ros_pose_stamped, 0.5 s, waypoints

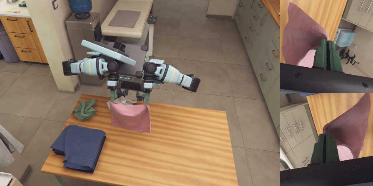R 485 48 1123, 57 7 -82, -81 -7 -58, 2. L 467 264 1134, 57 7 -82, 81 9 57, 3. Base. Camera 1309 417 2033, -70 -17 -69, -23 97 0
right_pose: {position: {x: 0.4853, y: 0.0484, z: 1.1225}, orientation: {x: -0.705, y: 0.641, z: -0.199, w: 0.227}}
right_gripper: {position: 0.0024}
left_pose: {position: {x: 0.4675, y: 0.2639, z: 1.1344}, orientation: {x: 0.637, y: 0.710, z: 0.228, w: 0.197}}
left_gripper: {position: 0.0030}
base: {forward: 0.0000, left: 0.0000, turn_left: 0.000}

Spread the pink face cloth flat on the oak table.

right_pose: {position: {x: 0.4848, y: 0.0482, z: 1.1225}, orientation: {x: -0.706, y: 0.641, z: -0.199, w: 0.227}}
right_gripper: {position: 0.0000}
left_pose: {position: {x: 0.4673, y: 0.2641, z: 1.1344}, orientation: {x: 0.632, y: 0.713, z: 0.228, w: 0.200}}
left_gripper: {position: 0.0000}
base: {forward: -0.0297, left: 0.0591, turn_left: 0.006}
